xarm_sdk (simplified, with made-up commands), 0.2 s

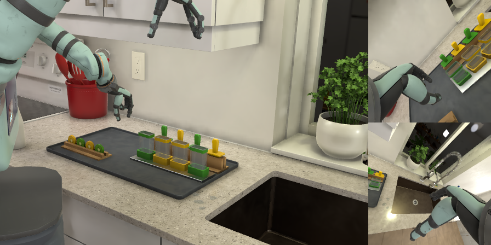R 404 14 463, 0 0 -100, 100 0 0, 81, tips 13 -10 103, 18 89 104, 3 90 105. L 355 482 149, 2 1 -100, -78 -62 -3, 20, tips 13 -17 105, 13 -63 106, 5 -36 62. Base. Camera 174 -921 563, 25 92 -29, 97 -26 2
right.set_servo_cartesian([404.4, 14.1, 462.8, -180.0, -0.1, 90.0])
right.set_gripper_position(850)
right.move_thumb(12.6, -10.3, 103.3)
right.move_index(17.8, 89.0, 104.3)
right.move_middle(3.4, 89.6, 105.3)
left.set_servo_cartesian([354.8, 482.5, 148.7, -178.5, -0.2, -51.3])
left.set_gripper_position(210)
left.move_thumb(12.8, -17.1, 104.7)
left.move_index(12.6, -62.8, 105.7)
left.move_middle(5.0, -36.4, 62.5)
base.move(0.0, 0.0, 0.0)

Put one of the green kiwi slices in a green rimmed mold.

right.set_servo_cartesian([404.9, 14.0, 462.7, -179.9, -0.2, 90.0])
left.set_servo_cartesian([322.7, 495.1, 116.9, -177.9, -0.4, -50.8])
left.set_gripper_position(154)
left.move_thumb(12.8, -19.1, 104.7)
left.move_index(12.6, -56.8, 105.7)
left.move_middle(5.2, -36.1, 63.2)
base.move(-0.1, 0.1, 0.0)
